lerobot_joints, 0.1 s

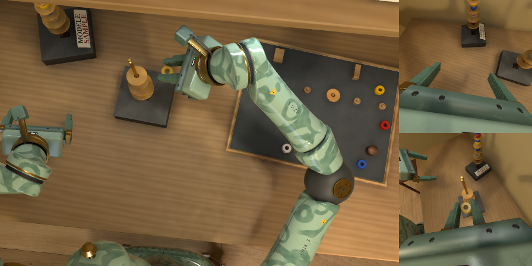R joints 121 27 -68 79 -94 92 -48, 610 -27 308, 13 69 -71, 98 -19 0, 24. L joints 149 54 -103 138 117 -117 118, 504 249 218, 64 24 -73, 8 -97 -24, 110. Torso joints 147. Base. Camera 323 -120 1154, 19 2 -98, 10 -100 0
{"right_j1.pos": 121.3, "right_j2.pos": 27.3, "right_j3.pos": -68.3, "right_j4.pos": 78.9, "right_j5.pos": -94.2, "right_j6.pos": 92.5, "right_j7.pos": -48.4, "right_grip.pos": 22, "left_j1.pos": 148.9, "left_j2.pos": 54.3, "left_j3.pos": -102.7, "left_j4.pos": 137.9, "left_j5.pos": 117.3, "left_j6.pos": -117.0, "left_j7.pos": 118.1, "left_grip.pos": 100, "t1.pos": 147.2, "forward.pos": 0.0, "left.pos": 0.0, "turn_left.pos": 0.0}

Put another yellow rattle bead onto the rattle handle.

{"right_j1.pos": 123.5, "right_j2.pos": 21.7, "right_j3.pos": -68.7, "right_j4.pos": 73.1, "right_j5.pos": -94.7, "right_j6.pos": 92.4, "right_j7.pos": -48.1, "right_grip.pos": 16, "left_j1.pos": 148.9, "left_j2.pos": 54.2, "left_j3.pos": -102.7, "left_j4.pos": 137.9, "left_j5.pos": 117.3, "left_j6.pos": -117.0, "left_j7.pos": 118.1, "left_grip.pos": 100, "t1.pos": 147.2, "forward.pos": 0.0, "left.pos": 0.0, "turn_left.pos": 0.0}
